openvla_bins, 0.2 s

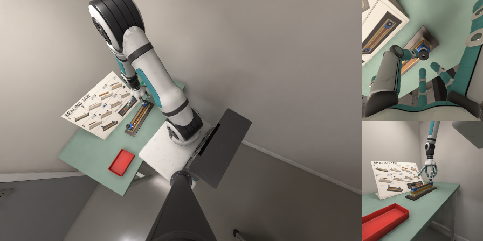R -292 -162 921, 0 36 93, 82 53 -21, 40, tips 0 -28 146, 112 -36 129, 16 22 146, -16 22 146, -112 -36 129. Base. Camera 927, 0 -36 -93

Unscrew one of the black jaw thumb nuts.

128 128 129 128 128 128 65 128 128 128 128 128 129 128 128 128 128 128 128 128 128 129 128 128 128
